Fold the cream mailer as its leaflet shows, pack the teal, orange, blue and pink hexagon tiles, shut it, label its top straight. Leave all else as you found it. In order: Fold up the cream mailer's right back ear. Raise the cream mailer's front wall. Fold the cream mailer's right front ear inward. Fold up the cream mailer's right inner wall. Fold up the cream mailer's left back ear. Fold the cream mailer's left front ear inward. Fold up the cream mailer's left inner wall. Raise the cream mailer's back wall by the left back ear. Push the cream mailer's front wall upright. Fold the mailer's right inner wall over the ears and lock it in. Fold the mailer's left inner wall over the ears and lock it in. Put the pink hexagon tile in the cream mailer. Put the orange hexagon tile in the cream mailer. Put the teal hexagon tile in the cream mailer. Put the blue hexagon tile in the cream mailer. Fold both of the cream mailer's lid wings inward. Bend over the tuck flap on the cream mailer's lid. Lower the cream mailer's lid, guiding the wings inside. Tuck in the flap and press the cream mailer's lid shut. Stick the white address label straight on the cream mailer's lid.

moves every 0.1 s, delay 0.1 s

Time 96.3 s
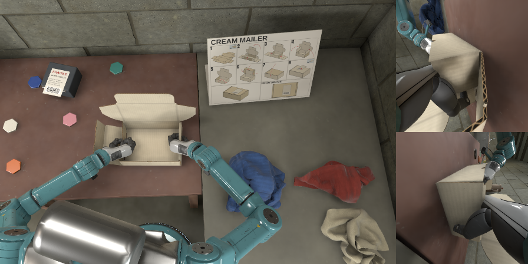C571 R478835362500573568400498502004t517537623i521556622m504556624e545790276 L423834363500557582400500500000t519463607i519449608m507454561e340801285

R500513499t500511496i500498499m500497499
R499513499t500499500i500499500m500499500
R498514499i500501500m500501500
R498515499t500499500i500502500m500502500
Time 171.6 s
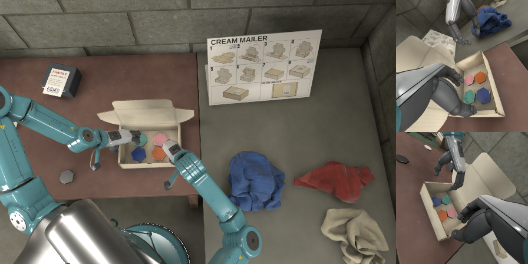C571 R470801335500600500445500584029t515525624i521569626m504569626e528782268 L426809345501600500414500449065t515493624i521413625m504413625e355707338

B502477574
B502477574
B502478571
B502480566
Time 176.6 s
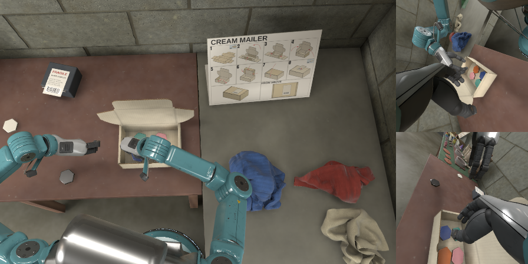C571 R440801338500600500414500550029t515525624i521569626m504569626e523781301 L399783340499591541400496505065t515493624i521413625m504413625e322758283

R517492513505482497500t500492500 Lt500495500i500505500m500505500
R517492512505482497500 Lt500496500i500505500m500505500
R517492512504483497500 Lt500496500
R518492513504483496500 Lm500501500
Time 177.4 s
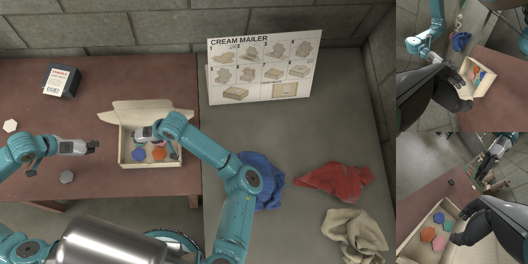C571 R455795349505599516400505501047t515516624i521578626m504578626e530771305 L399783340498591541400496505043t515481624i521425625m504423625e322758283

R520493512504482496500 L507502510499507503500
R520493513504483496500 L514503519499514505500
R521494513505483497500 L519503523499517507500
R521493513505482497500 L518503523499517507500
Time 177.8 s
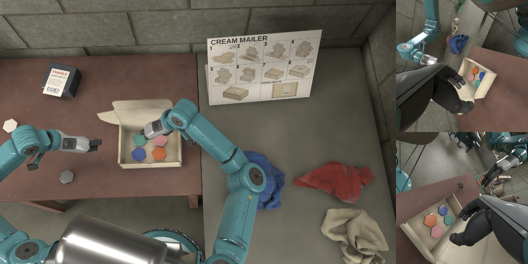C571 R463792354505597523403511478047t515516624i521578626m504578626e531767306 L402783344499592540401493515047t515484624i521423625m504422625e327761290

R521493512505482496500 L517503523499517507500
R521493513505483496500 L516503524499517507500
R522494513505483496500 L517503524499516508500
R522494514505483497500 L516503524499516508500
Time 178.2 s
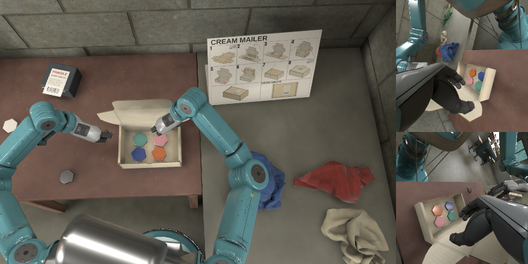C571 R473788360503595532414518452047t515516624i521578626m504578626e532760308 L410785355500592538411482543047t515484624i521423625m504422625e345762308

R520495519504484497500 L514504527499515506500
R516498523503487497500 L510505530500512505500
R508507522502493498500 L505511527500506503500
R502516519 L501518520
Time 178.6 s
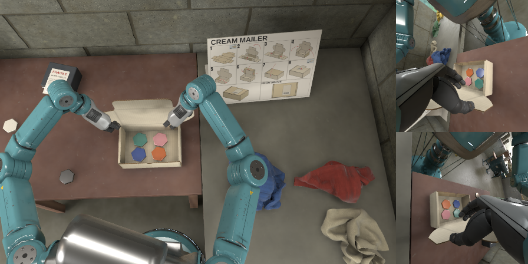C571 R481787369499593537427524436047t515516624i521578626m504578626e528755311 L416787367499593537424476560047t515484624i521423625m504422625e359759317

R499523511 L500524510
R499524504 L500525503
R500517500 L500516500
hold
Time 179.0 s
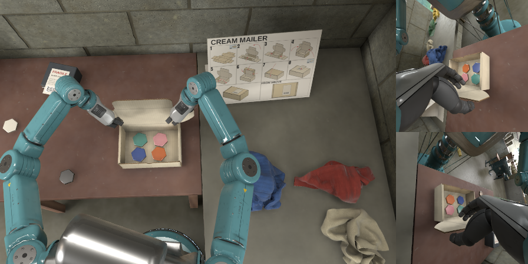C571 R481796373499593537427525436047t515516624i521578626m504578626e525758311 L416797371499593537424476560047t515484624i521423625m504422625e360763316

hold
hold
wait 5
R499498498500514506500 L501499499500486494500
R498497496500528511500 L503497497501472489500
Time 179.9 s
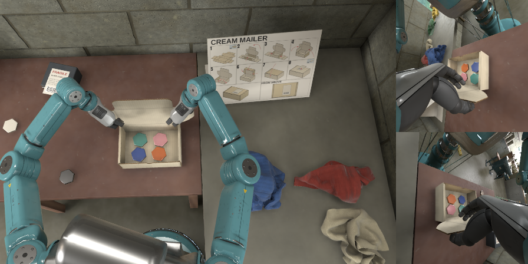C571 R481797372499593538426524438047t515516624i521578626m504578626e528759310 L416797371499593537422476558047t515484624i521423625m504422625e358764315

R498497493499531513500 L503497494501469488500e473512481
R497497492499527512500e527518483 L503497493501472488500
R497497493500525511500 L504498493500475489500
R496497493500525510500m500499499 L505497493500476489500t501499500
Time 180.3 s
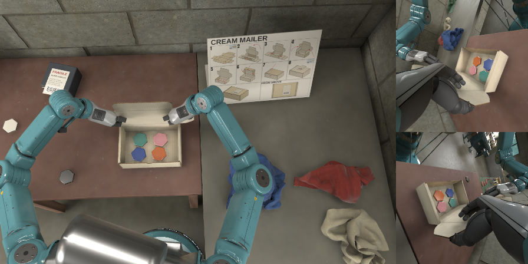C571 R480796370499593537404509475048t514515624i521578626m504578626e539768302 L417796368499593537402491519048t514485624i521423625m505421625e348769307

R495497493500524510500 L506497493500476490500t502499500m499501500
R494497494500524510500t503501501 L506497494500476490500
R493497495500523510500m499500500 L507498495501476490500
R492498495499522509500t503502500 L507498495501477491500t503499500
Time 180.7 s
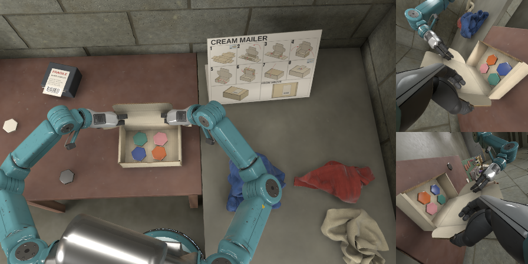C571 R478794367499593538401495510048t514515625i521578626m505577625e544774296 L420795366499593537401506484047t513485624i521423625m504423625e344773302

R491498495499521509500t503502500 L509498496500480492500t503498500
R490498496500519508500 L510498497500482492500t504498500
R490499496500515506500t503502500m499502501 L511498497500485493500
R488499496500512505500t504502500 L512499497500488495500
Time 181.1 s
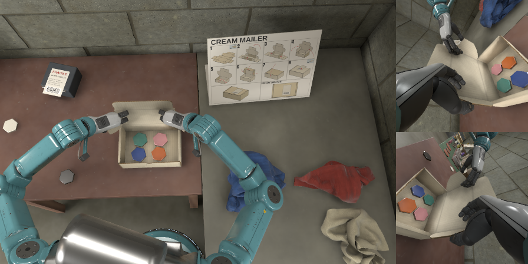C571 R474794365499593538409484538047t514515625i521578626m504576625e544778293 L423794364499593538411517457047t514485624i521423625m504424625e345777300

R487499497500508504500 L513500498500491497500m500498500
R488500498500505502500 L512500499500495498500
R498501500499500500500t503503499 L502501500500500500500
R509501501499495498500m500501500 L491502500499505502500m500498500
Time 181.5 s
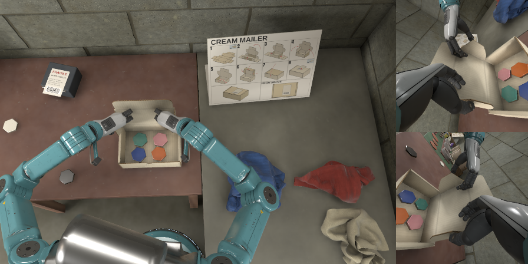C571 R469793364499593538414480547048t516515625i521578626m503578626e542780294 L428793363500592538417521448047t515485624i521423625m504422625e349779301

R514501503500490495500 L485502502499510505500
R514502504500484493500t500502500m501500500 L486502503500516507500m500501500
R513502506500478491500t499501500 L487502505500522509500m500501500
R512501506500475491500 L488501505499525510500
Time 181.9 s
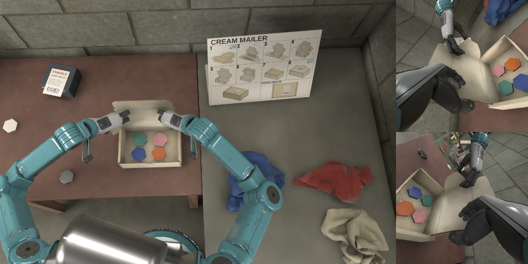C571 R474794365499593537407486534046t518517624i521578626m504578626e545777294 L423794364499593538409515461047t517484624i521423625m504421625e345776301

R508492504500480492500t499500500 L492492504499520508500t500498501
R504482502501486494500t499499501 L496482502500514505500t499500500
R502477501501490496500 L498476500500510504500t498501500
R501478501500491496500t499499500 L498478500500509504500
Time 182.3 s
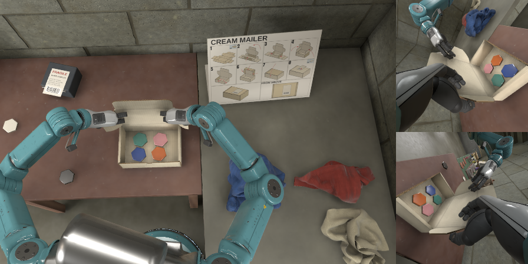C571 R478790367499593538400497506046t516517624i521578626m504578626e544770299 L420791366500593538401504489046t517483625i521423625m504422625e344769304

R501486500 L499487501
R500495500
R500500500500500500500 L500499500
hold
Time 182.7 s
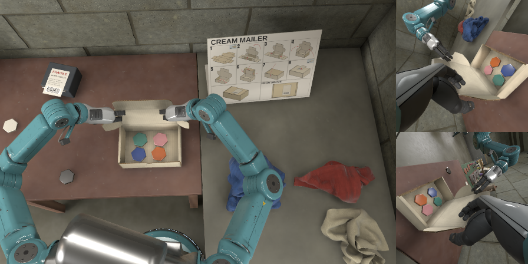C571 R478784367499593538400500497047t516516624i521578626m504578626e543766301 L419785366500593538400501497047t515484624i521423625m504422625e345766307

R500500500
R498498500501500500500 L499501497499501500500t500498500i500502500m500503500
R486490498507500501500 L497503481498501498500t500495500i500503500m500502500
R473481496514501501500 L494506465496500495500t500498500i500502500
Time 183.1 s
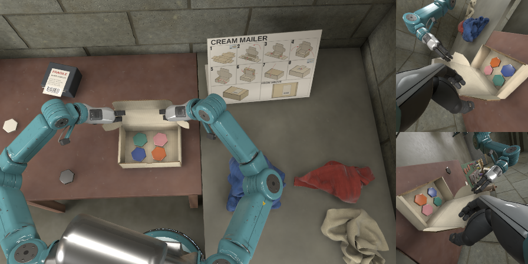C571 R477784367499592539400500497047t516516624i521578626m504578626e542766302 L419785364500593537400501498044t515483624i521424625m504424625e344766305

R467476494518501501500 L492507457495501494500t500495499i500504499m500502499
R466475494519501501500 L492508457495501494500t500501500i499500500m500501500
R467476495518501502500 L494514465495501494500i500499500
R467477495518501502500 L495523475494501494500
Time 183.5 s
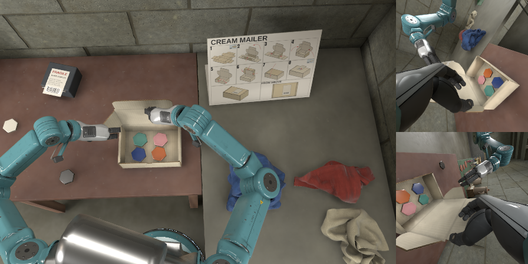C571 R463773366499579561400499499047t515516624i521578626m504578626e539766303 L416788347508595531400509498039t515480624i521426625m504425625e333769293

R468478496518501502500 L495533488494501494500
R470480498518501501500 L495541497495501494500
R476487504518500501500 L495545502495501494500
R482493509518500501500 L496545502496501495500
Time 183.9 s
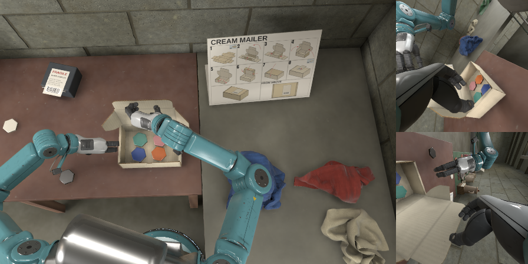C571 R451764365498563578400497500047t515516624i521578626m504578626e534767305 L415801342516596524401517498042t515481624i521425625m504425625e330772287

R486497511518500501500 L498541501497500497500
R488499512517500501500 L499535501
R492506513510500500500 L500526501
R497510515 L500518500
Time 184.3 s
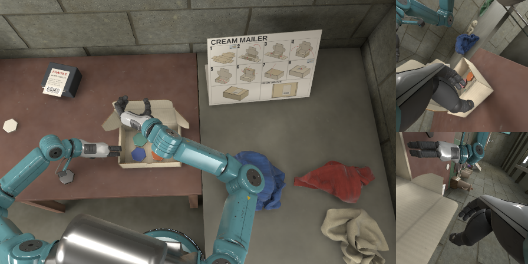C571 R444762371498539592400496499047t515516624i521578626m504578626e529772305 L413820342521596519402522498042t515481624i521425625m504425625e332780283

R500508510 L500509500
R500504504 L499509500
Li500500501
hold
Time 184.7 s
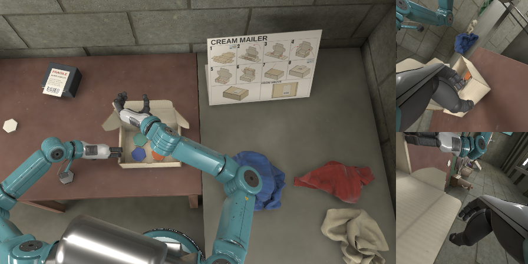C571 R444764374498538593400497499047t515516624i521578626m504578626e529773304 L414821342523595520403524498042t515481624i521425625m504425625e332780282

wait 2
R500500502 L499509500500500503500i501499501
R500500503
hold
Li501499501
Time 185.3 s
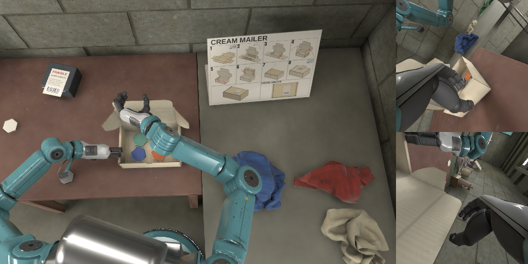C571 R444764374498538593400497499047t515516624i521578626m504578626e529772305 L414821342523595520403524498042t515481624i521425625m504425625e332780282

hold
Li501499502
R500503501
R500506501
R501507494
R501506482 L500510500i501498500
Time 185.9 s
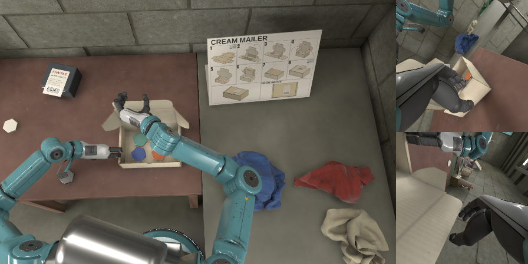C571 R444765374498538593400497499047t515516624i521578626m504578626e529774304 L414820342523595520403524498041t515481624i521426626m504425625e332780282

R501507473
R501509469500500500500i501500500
R502511469
R502514469
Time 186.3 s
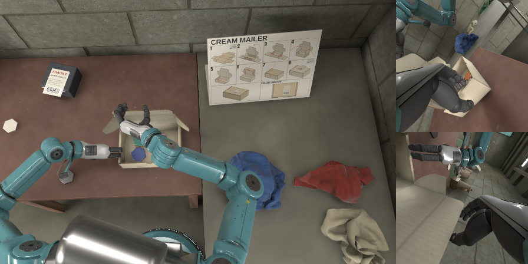C571 R444767362497537593400496499047t515516624i520578625m504578626e531779300 L414821342523595520403524498042t515481624i521425626m504425625e332780282

R501515473
R501514479i502499500
R501515484
R501517486
